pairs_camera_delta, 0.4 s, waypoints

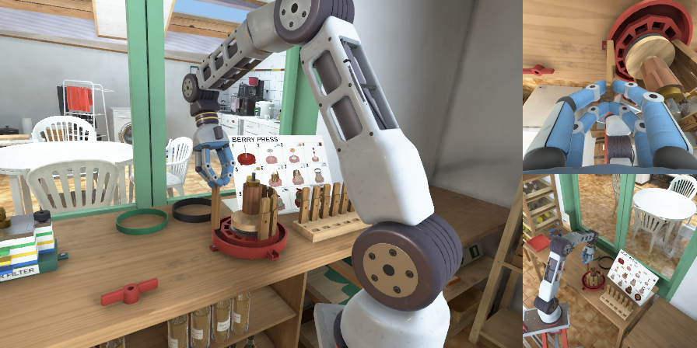R -111 19 779, 20 98 -5, 77 -12 63, 3, tips 19 -9 147, 18 10 147, -18 4 146, -18 -7 146. Camera 437, 7 -96 -28

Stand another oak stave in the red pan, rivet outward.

position x=+22 y=-29 z=+107 rotation rx=+2.0 ry=-30.0 rz=-8.8 grip=-3 thumb thumb_x=+0 thumb_y=+13 thumb_z=-6 index index_x=+0 index_y=-19 index_z=-9 middle middle_x=+0 middle_y=-18 middle_z=-9 ring ring_x=+0 ring_y=+16 ring_z=-9
